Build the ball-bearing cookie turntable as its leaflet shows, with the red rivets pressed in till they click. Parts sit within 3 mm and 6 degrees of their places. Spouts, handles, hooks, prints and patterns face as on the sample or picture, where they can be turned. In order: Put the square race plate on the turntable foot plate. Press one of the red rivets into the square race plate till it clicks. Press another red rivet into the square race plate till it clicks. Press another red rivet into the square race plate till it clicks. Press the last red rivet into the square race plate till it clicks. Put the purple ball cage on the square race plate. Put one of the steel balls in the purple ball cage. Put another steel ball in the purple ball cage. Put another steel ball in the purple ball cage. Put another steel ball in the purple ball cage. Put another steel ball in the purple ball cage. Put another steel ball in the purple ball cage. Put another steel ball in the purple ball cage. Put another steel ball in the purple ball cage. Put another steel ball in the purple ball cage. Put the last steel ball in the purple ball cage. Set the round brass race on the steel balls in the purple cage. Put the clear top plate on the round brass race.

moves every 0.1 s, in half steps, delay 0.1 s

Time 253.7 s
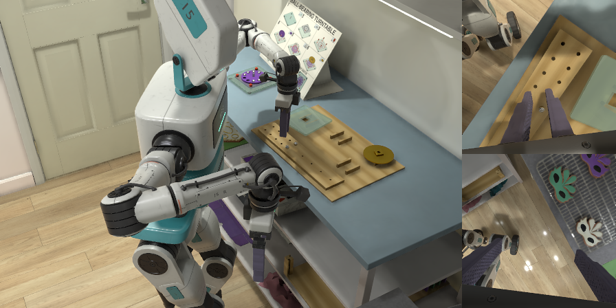C538 R514754472500600500481500402128e442694450 L543785639499600501534499594023e516720707

L504518482e517496487
hold
L500500500
hold
L501502502
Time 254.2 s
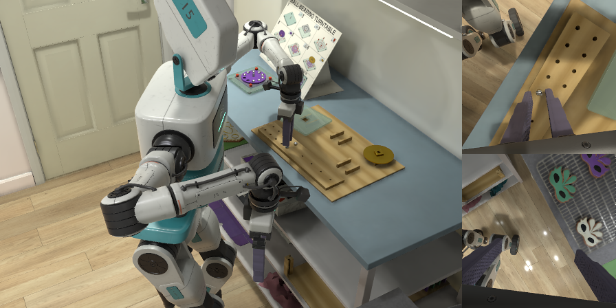C538 R514754472500600500481500402128e442694450 L544788635500600500535500594023e518719705

L503514500500502500500
L501524502
L501526502
L501520502500500497500
L500512500
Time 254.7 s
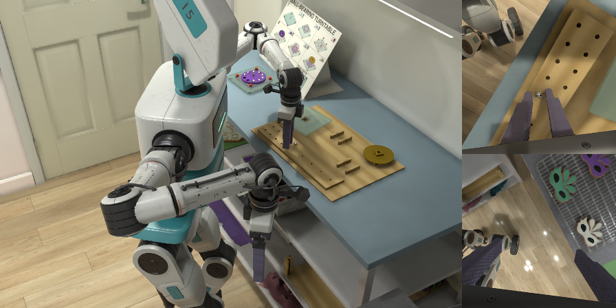C538 R514754472500600500481500402128e442694450 L545793635500600500536500593023e518721705

L500506500
hold
hold
L500500500500500500477
hold
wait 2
